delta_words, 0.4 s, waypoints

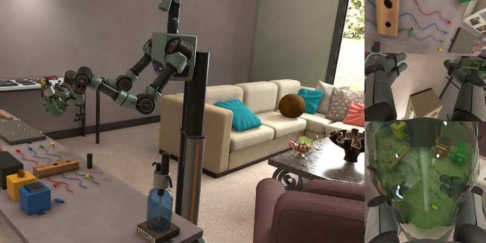R -680 490 1901, -18 66 -73, -97 -1 22, 62, tips 0 -42 145, 12 36 145, -12 38 145. L -523 451 1698, -37 86 34, -73 -50 46, 76, tips 0 47 145, 12 -46 146, -12 -46 147. Base. Camera 720, 2 26 97, 100 -7 0

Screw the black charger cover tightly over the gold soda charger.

R up 1 tipaway 0 close 14t500529494i500473494m500474495 L right 60 down 90 near 20 tipnear 5 ccw 18 tipright 15 close 1t500499500i500500500m500500500 B500500500
